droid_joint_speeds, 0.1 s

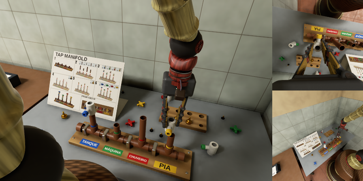R joints 47 -5 37 109 0 39 -38, 322 -313 208, 0 1 -100, 16 99 1, 31. Torso joints 264. Base. Camera -118 -166 638, 82 -4 -57, -4 -100 2

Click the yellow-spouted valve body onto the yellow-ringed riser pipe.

[0.07, 0.01, 0.02, 0.00, 0.00, -0.03, -0.07, 0.99, 0.000, 0.000, 0.000, 0.00]
